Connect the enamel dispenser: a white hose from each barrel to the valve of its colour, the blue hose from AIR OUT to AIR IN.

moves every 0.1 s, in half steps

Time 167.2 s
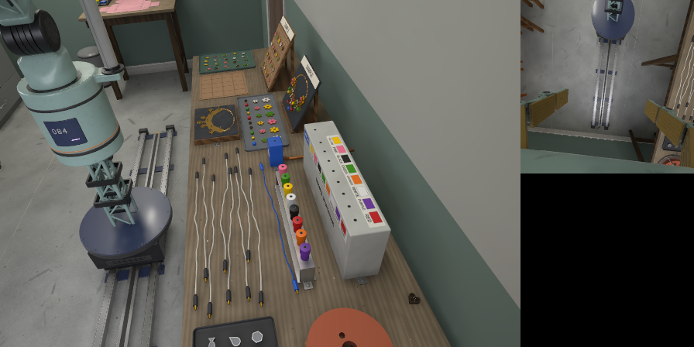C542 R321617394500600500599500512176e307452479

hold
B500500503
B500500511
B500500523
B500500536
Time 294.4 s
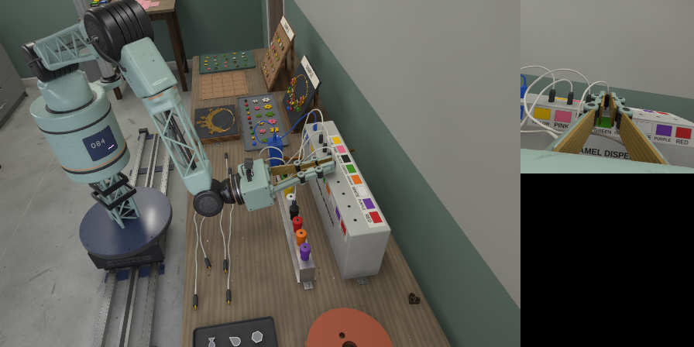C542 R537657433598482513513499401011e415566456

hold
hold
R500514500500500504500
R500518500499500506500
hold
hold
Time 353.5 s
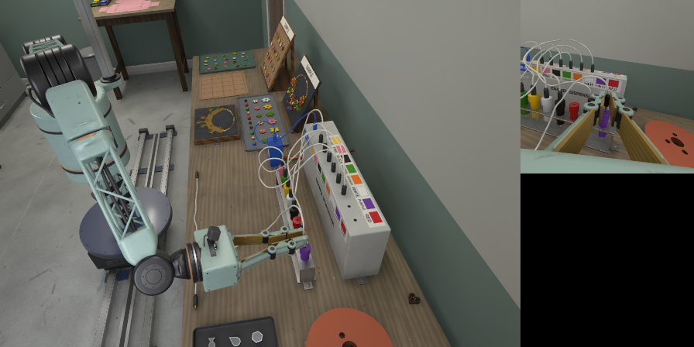C542 R513672382594512531531500405011e386579427

R511508502
R503502499500502500500
R500500500
hold
hold
hold
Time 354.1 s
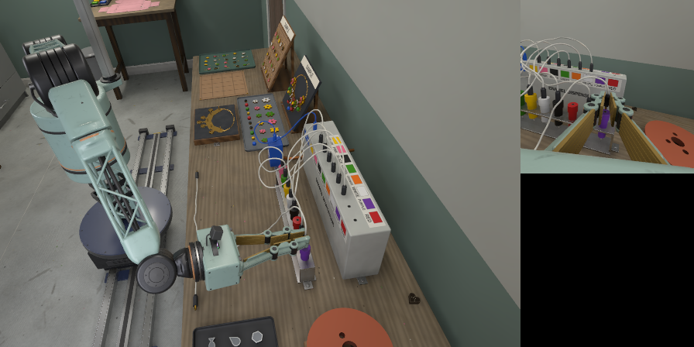C542 R514673382595512530530500405011e387579427

hold
R500506500
R500512500
R500516500
R500516500
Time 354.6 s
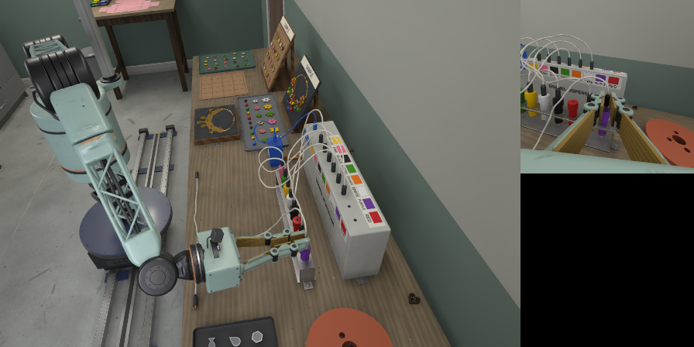C542 R514675382595512530530500405011e388581427

R500518500
R502522501501500503500
R502528501500500504500
R502532501499500506500
R502536501498502508500
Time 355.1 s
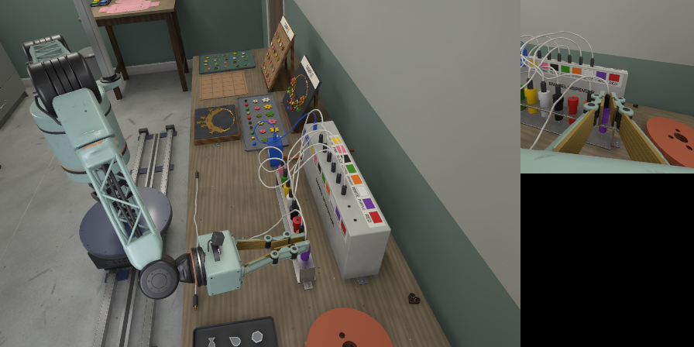C542 R514677382594512530531500405011e388584426

R502534501498502508500
hold
hold
R502522501500500504500
R502512501501500503500
R502504501500500500500
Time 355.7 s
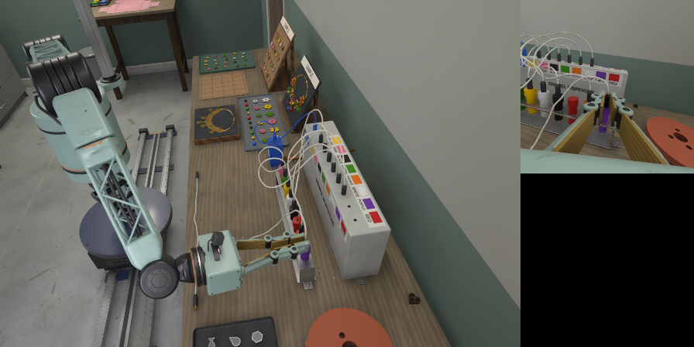C542 R514677382595512530530500405011e388584426

R500498500
hold
R500496500
R500496500501500498500
hold
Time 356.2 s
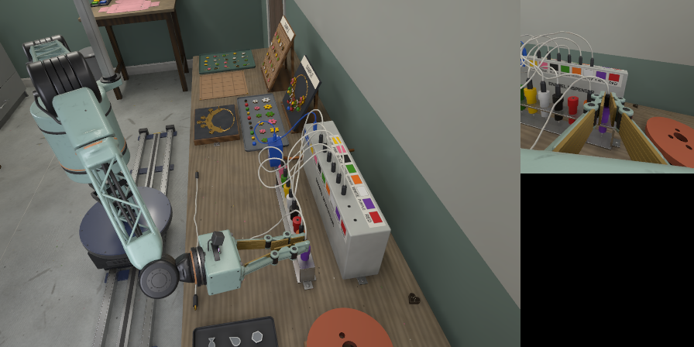C542 R514677382595512530530500405011e388583426

hold
R500496500500500500515
hold
hold
hold
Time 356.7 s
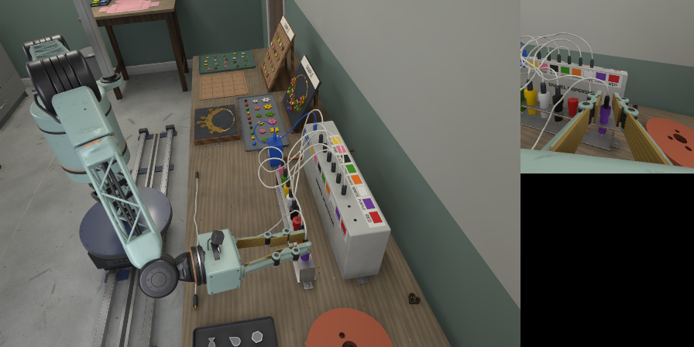C542 R514677382595512530530500405026e388583426

hold
hold
R496500500
R476494493
R454484484
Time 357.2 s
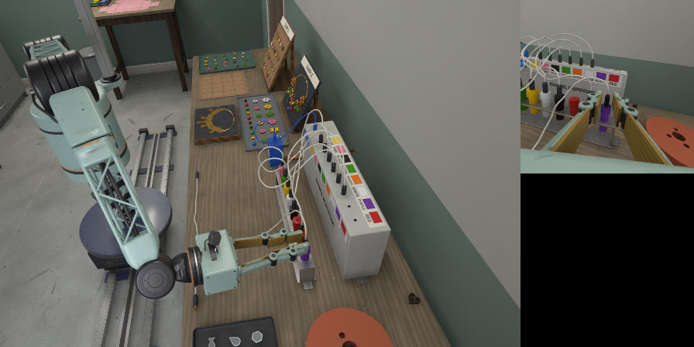C542 R511676381595512530530500405026e387582426

R431468476496498507500
R423456478492496518500
R423448485484492532500
R430456496475488546500
R432478509472486556500
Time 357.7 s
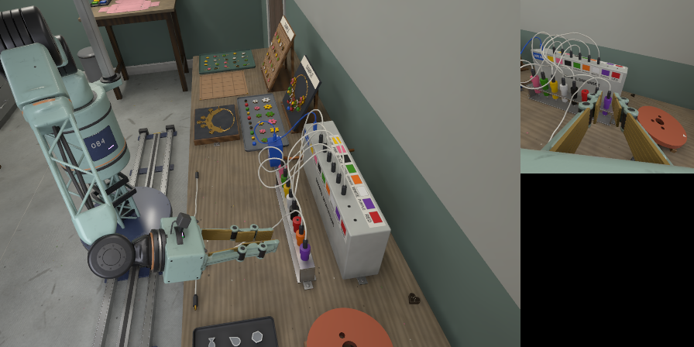C542 R492666378588537530534495406026e375559427

R426498519469486561500
R425520525468484562500
R424528530467484564500
R430532528468486562500
R436530530469488561500
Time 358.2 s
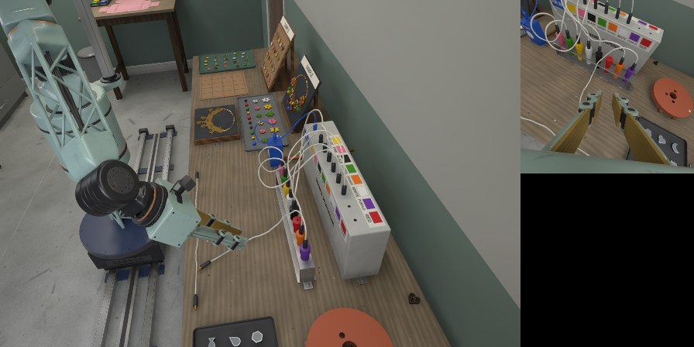C542 R473672385555580522548492412026e374533442

R440530527470488559500
R444532528471488557500
R446534524471488557500
R452542523472488556500
R456550520472488556500
